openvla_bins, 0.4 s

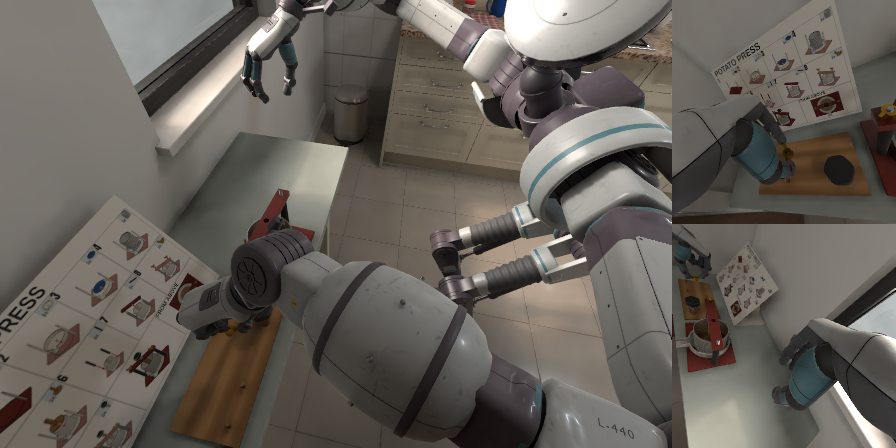R -152 -331 776, -2 64 77, -87 37 -33, 41, tips 21 27 153, 30 89 154, 6 89 154. L -200 189 569, -2 64 77, 99 -10 11, 19, tips 21 -31 153, 23 -85 154, 9 -55 79. Base. Camera 715, 2 -64 -77

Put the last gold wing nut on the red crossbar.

128 128 128 128 128 128 90 128 128 128 128 128 128 128 128 128 135 75 117 128 138 141 8 128 128 128 128 128 128 128 128 128 128 128 128
